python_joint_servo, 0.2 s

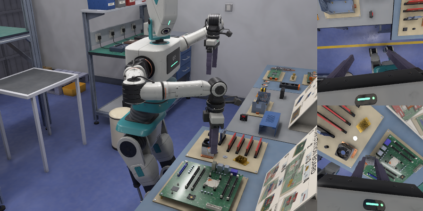R joints 104 69 -102 101 -85 90 10, 442 -388 100, 0 1 -100, 35 -94 -1, 36. L joints 114 45 -77 123 -58 105 -96, 308 163 259, 0 0 -100, 0 -100 0, 128. Torso joints 364. Base. Camera 643 -1477 756, -34 85 -40, 93 36 -2
right.servo_j([1.809, 1.212, -1.782, 1.754, -1.481, 1.566, 0.176])
right.gripper.move(0.036)
left.servo_j([1.990, 0.788, -1.341, 2.145, -1.020, 1.827, -1.676])
left.gripper.move(0.128)
torso.move(0.364)
base.move(0.000, 0.000, 0.000)

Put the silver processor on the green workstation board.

right.servo_j([1.801, 1.238, -1.796, 1.623, -1.502, 1.560, 0.228])
right.gripper.move(0.000)
left.servo_j([1.989, 0.787, -1.342, 2.145, -1.020, 1.827, -1.676])
